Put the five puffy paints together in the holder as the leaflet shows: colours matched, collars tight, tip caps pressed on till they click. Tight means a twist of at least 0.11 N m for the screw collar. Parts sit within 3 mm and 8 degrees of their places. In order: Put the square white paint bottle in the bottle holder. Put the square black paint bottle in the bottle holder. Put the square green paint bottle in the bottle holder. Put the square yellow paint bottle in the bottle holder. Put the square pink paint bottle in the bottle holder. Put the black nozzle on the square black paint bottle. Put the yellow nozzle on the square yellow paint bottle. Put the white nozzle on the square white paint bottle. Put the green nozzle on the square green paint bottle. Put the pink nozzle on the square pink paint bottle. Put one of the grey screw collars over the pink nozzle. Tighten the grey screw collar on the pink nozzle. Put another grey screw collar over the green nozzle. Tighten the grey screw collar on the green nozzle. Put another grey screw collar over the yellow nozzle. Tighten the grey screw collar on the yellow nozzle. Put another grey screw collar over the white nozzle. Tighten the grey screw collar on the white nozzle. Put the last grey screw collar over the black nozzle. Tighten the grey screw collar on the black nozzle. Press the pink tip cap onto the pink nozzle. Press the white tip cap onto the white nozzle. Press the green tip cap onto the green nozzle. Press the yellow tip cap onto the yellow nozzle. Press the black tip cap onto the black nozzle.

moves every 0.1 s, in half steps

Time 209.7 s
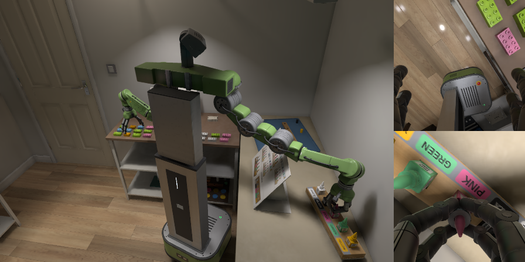C532 R650740444500600500442500582000t519492646i518508647m482508646r482493647e588671491 L367723627500600501573500568126t518574647i518426647m482426647r482574647e430686592

R498498500500626500500
R498498502500624500500
R500498502500612500500
R500498502500596500500
R498498502500586500500
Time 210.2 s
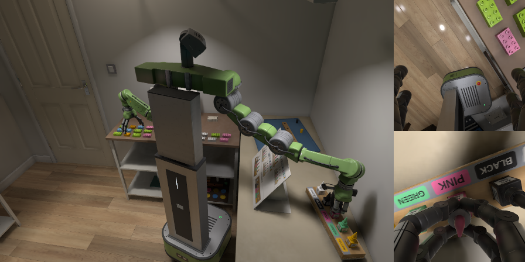C532 R650740444500600500539500592000t519493646i518508647m482508646r482493647e588672491 L367723627500600501573500568126t518574647i518426647m482426647r482574647e430686592

R498498502500584500500
R498498500500584500500
R498498500500584500500
R498498502500584500500
R498498502500582498500
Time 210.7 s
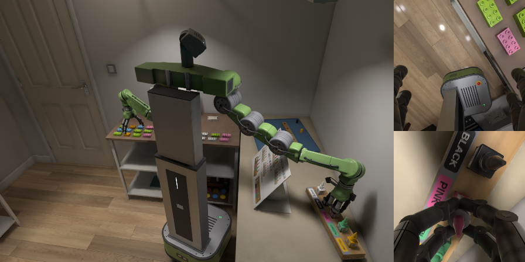C532 R650740444500600500588500548000t519493646i518507646m482508646r482493646e588673491 L367723627500600501573500568126t518574647i518426647m482426647r482574647e430686592

R498498502500582498500
R498496502500584500500
R498496502502584500500
R498498502500486500500
hold
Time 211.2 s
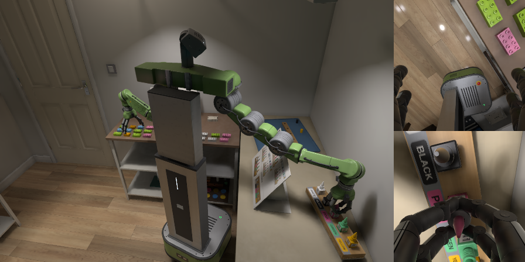C532 R650740444500600500600500493000t519495646i518505646m482506646r482495646e588673491 L368723627500600501573500568126t518574647i518426647m482426647r482574647e430686592

hold
Ri500486493m500487494r500515493
hold
R498498502500506500500
R498498502500532500500
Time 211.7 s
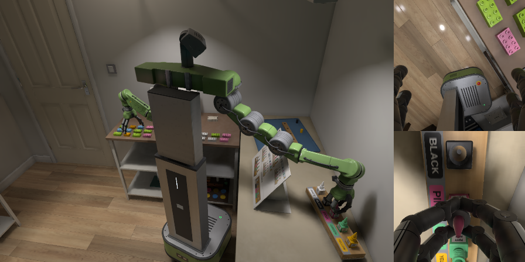C532 R650740444500600500600500502000t520496645i518506646m482505646r482494646e588673491 L367723627500600501573500568126t518574647i518426647m482426647r482574647e430686592

R498498502500560500500
R498498502500576500500
R498496502500580498500
R498498502500484500500
hold
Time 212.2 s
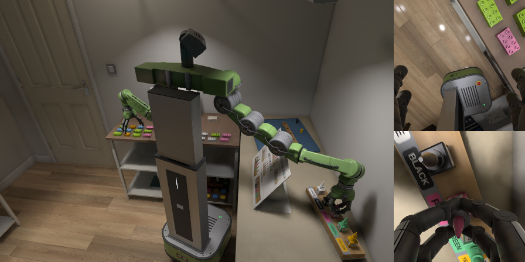C532 R650740444500600500597500478000t520496645i518505646m482506646r482495646e588674491 L367723627500600501573500568126t518574647i518426647m482426647r482574647e430686592

hold
hold
hold
R498498502r500514493
R498496502t499501498i500494496m500494496r500507496
R498494502t499492500i500505499m500505499r500495499
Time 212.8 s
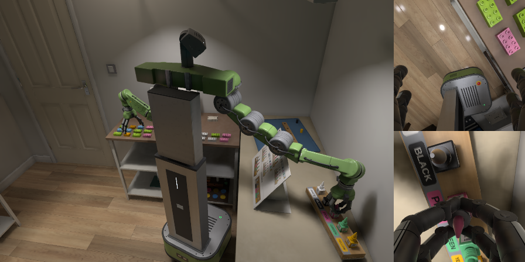C532 R650740444500600500598500479000t520496645i518506646m482505646r482494646e588673491 L367723627500600501573500568126t518574647i518426647m482426647r482574647e430686592

Rt499487501i500512500m500512501r500489500
Rt499487502i500513502m500513502r500488501
Rt498488502i500513502m500514502r500487501
Rt499496501i500510502m500512502r500494501
R502496500i500510502m500511502r500499500
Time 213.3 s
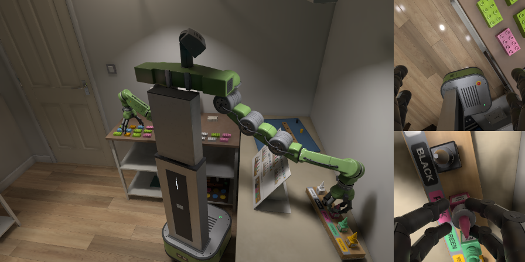C532 R649740444499600500598501479019t518480647i518515646m482515645r482481646e588673491 L367723627500600501573500568126t518574647i518426647m482426647r482574647e430686592

R500500500500500500500t500502500i500509502m500510502
Ri500501500m500501500
R496500502i500496500m500496500
Ri500495499
hold
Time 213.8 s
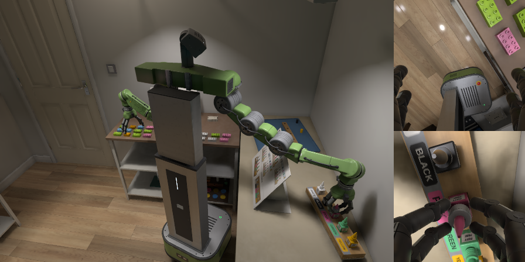C532 R649740444499600500598501479022t518482647i518520647m482520647r482481646e588673491 L367723627500600501573500568126t518574647i518426647m482426647r482574647e430686592

hold
Rm500499500
Rt500498500i500501500m500501500r500499500
Rt500497500i500503500m500502500r500497500
hold
Rr500498500
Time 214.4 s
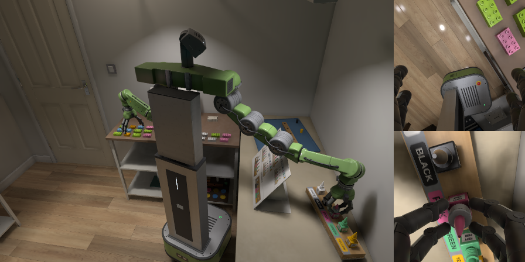C532 R649740444499600500598501479024t518480647i518520646m482520647r482480646e588673491 L368723627500600501573500568126t518574647i518426647m482426647r482574647e430686592

hold
hold
R500476502
R502448500
R502412502
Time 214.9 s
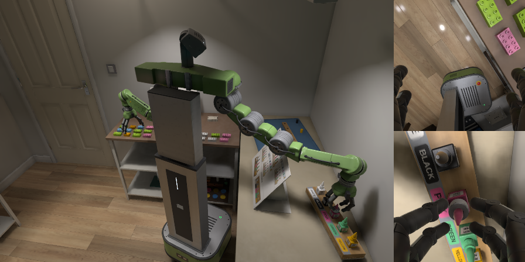C532 R650733444500600500598500479027t518479647i518521647m482521647r482479646e588673491 L368723627500600501573500568126t518574647i518426647m482426647r482574647e430686592

R496390506500500500500t500497500i500502500m500503500r500498500
R496384526500496500500t500492500i500508500m500508500r500492500
R495396552500488500500t500492500m500508500r500492500
R497426588500472502500
R496452616502454502500
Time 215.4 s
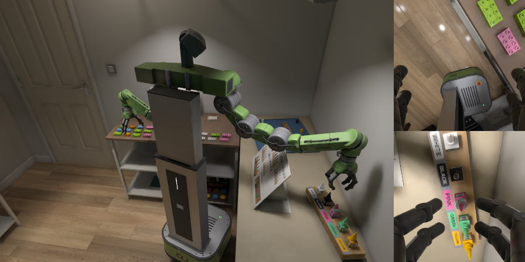C532 R649709457501600499600499492042t518471647i518529647m482528647r482471647e588671496 L367723627500600501573500568126t518574647i518426647m482426647r482574647e430686592

R494478632502434502500
R494490636502416502500
R494498636500400504500
R494500634500392504500
R494502632502388504500
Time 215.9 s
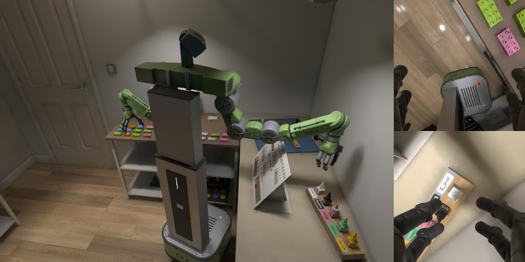C532 R649707491501600499575500567043t518471647i518529647m482529647r482471647e582672515 L367723627500600501573500568126t518574647i518426647m482426647r482574647e430686592

R494502630502386504500
R494500628502386502500
R492500626502386502500
R494500624500388502500
R494500624500388502500
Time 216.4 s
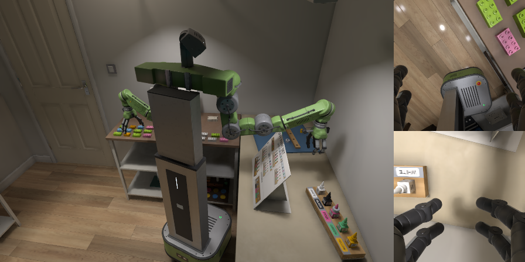C532 R648707523500600499484501599043t518471647i518529647m482529647r482471647e576670530 L367723627500600500573500568126t518574647i518426647m482426647r482574647e430686592

R494500624502388502500
R494500622502390500500
R494500620502390500500
R494500622500390500500
R494498622500388500500
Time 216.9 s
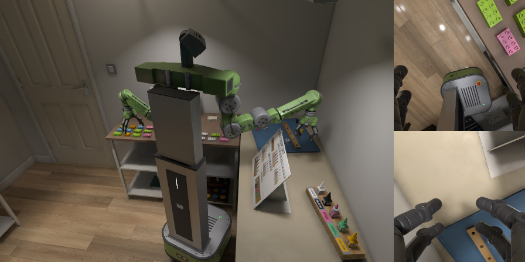C532 R647708555500600499409501540043t518471647i518529647m482529647r482471647e574666542 L367723628500600500573500568126t518574647i518426647m482426647r482574647e430686592

R494498622502388500500
R494498622502390500500
R494498624500390500500e513486554
R494498626500392500500e517490558
R494502628502396500500e519494562
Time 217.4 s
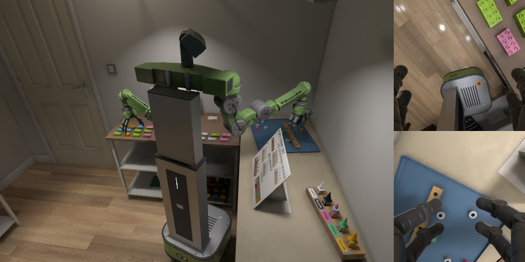C532 R647708587500600498416499446043t518471647i518529647m482529647r482471647e577662556 L367723628500600500573500568126t518574647i518426647m482426647r482574647e430686592

R494514626502410500500e519498562 Le500498500
R496530620502428498500
R497560602502450498500
R497590580504468498500
R497616554504482498500
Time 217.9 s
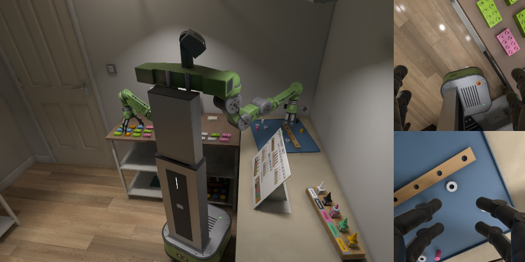C532 R646723614500600498453498412043t518471647i518529647m482529647r482471647e582664571 L367723628500600500573500568126t518574647i518426647m482426647r482574647e430686592

R500626534502492498500
R500624518502498498500
R502608508
R500580500
R500552496
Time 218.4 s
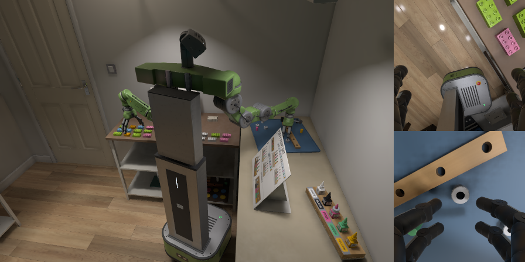C532 R646749618500600499456499410043t518471647i518529647m482529647r482471647e584675575 L367723628500600500573500568126t518574647i518426647m482426647r482574647e430686592

R500524496
hold
hold
hold
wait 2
R500500496
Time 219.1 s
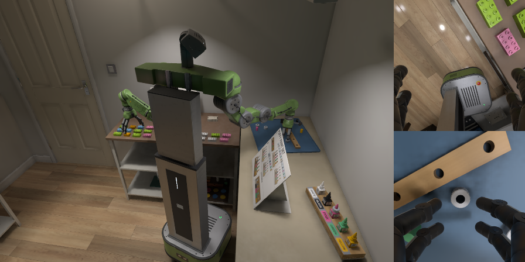C532 R646751618501600499455500411043t518471647i518529647m482529647r482471647e583677574 L367723628500600500573500568126t518574647i518426647m482426647r482574647e430686592

hold
hold
R498498498
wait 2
R496514498t500502500i500498500m500497499r500502500
R492530498502498500500t500506499i500492499m500491498r500508499
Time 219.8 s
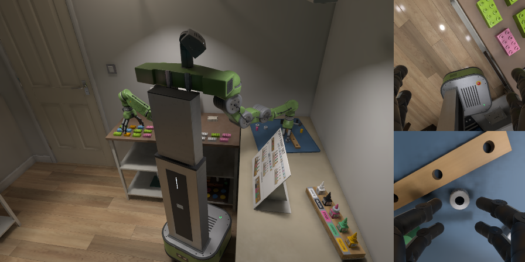C532 R646754617500600499455500411041t518472647i518529647m482528647r482471647e583677574 L367723628500600500573500568126t518574647i518426647m482426647r482574647e430686592

R492534498t500505500i500495500m500494500r500505500
R498526498t500505500i500495500m500496500r500505500e504496504
R500514498500500500500t500504501i500496501m500496501r500504501e506490504
Rt500505500i500496500r500504500e504494502
Rt500502499i500497499m500496499r500503499
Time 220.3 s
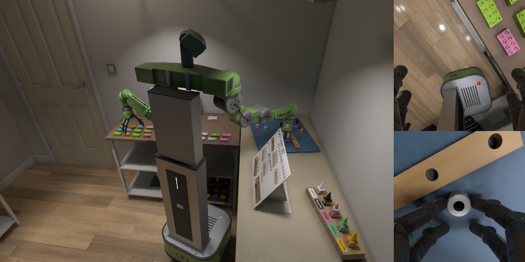C532 R646758617500600500456500410028t518478647i518522647m482520647r482479647e584677575 L367723628500600500573500568126t518574647i518426647m482426647r482574647e430686592

Rt500507497i500489496m500490496r500510496
Rt500512495i500482493m500484493r500516494
Rt500514496i500481493m500484494r500517494
R498496500t500514495i500481493m500488496
R498476500i500480493
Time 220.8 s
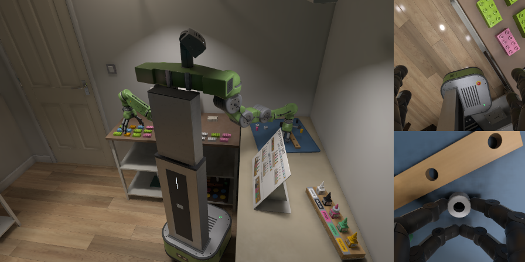C532 R645758617500600500456500410024t518480646i518520646m482506641r482493641e584678574 L367723628500600500573500568126t518574647i518426647m482426647r482574647e430686592

R502452500500502500500
R516428510500516500500
R528420520500528500500
R530432520500526500500
R520454514500518500500
